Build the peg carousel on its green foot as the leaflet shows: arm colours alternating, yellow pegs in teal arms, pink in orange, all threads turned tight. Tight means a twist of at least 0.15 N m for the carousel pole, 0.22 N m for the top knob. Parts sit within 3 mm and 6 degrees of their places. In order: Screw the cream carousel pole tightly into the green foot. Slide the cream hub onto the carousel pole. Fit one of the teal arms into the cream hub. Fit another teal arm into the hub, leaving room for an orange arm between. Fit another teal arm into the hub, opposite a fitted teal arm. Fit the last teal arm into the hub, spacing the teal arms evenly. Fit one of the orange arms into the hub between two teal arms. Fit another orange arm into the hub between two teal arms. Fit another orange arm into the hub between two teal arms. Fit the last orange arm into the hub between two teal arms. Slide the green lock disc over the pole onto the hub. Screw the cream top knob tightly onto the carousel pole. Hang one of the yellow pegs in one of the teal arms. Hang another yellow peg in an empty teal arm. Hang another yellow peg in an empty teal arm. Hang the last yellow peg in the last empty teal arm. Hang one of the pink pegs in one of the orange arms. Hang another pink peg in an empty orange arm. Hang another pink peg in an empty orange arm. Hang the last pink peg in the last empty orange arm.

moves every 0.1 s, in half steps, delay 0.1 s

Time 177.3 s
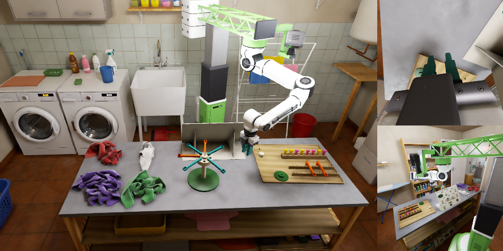C534 R588725511500600500438500579024e655638544

R621528511502464499500e571508572
R621528511502466499500e563508572
R622530513499466498500e557508574
R622530513499466498500e554508577
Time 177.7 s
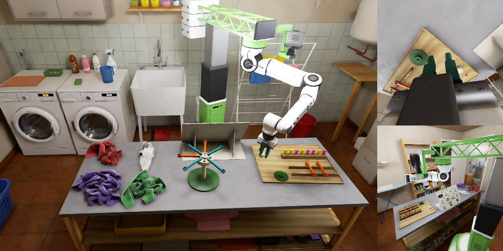C534 R614732514500600500420499560024e671640560

R619528512500466500500e544512572
R619528512500466500500e537514568
R622530513500466500500e532512565
R622530513500464500500e526514561
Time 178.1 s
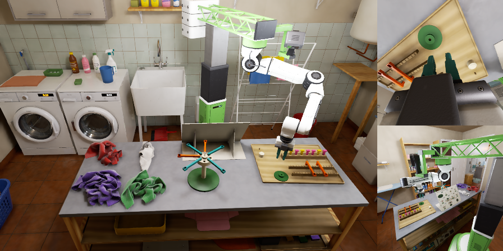C534 R640738517500600500407500537024e681642576

R621528511500464500500e520516556
R619528512499466498500e515522552
R620532514499470498500e510526543
R618532513500474500500e505522530
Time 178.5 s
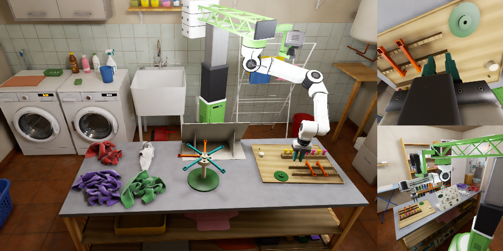C534 R663744519500600500401500515024e685646588

R602532511500482500500
R582532507499490498500
R552530504
R526526502
